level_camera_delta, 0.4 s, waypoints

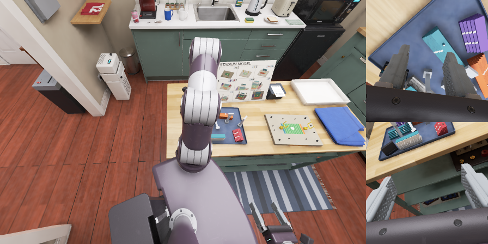R 352 663 -17, -7 40 92, 98 20 -1, 94. L 89 708 505, 0 100 1, 76 -1 65, 50. Base. Head 67 60. Camera 854, 2 86 51, 100 -2 0

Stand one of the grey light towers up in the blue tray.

R500500499 L655554478501548498500 B500500500 E499500
